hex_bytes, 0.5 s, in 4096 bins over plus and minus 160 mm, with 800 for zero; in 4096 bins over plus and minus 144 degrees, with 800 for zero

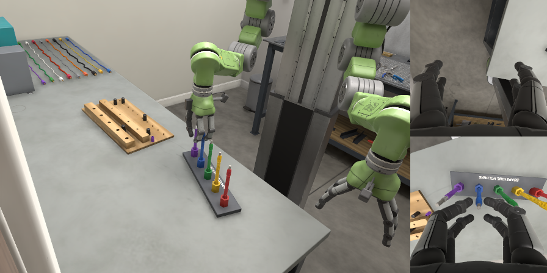R 21 522 815, 0 100 0, 46 0 -89, 19, tips 18 -17 147, 18 17 147, -18 17 147, -18 -17 147. L 379 492 469, 0 100 0, -76 0 65, 126, tips 18 74 147, 18 -74 147, -18 -74 147, -18 74 147. Base. Camera 670, 4 54 84, 100 -8 0

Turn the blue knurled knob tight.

8778D17FD806804479DA5800800800800800800800800800800800800800800800800800800000800800800800800800800800800800800800800800800
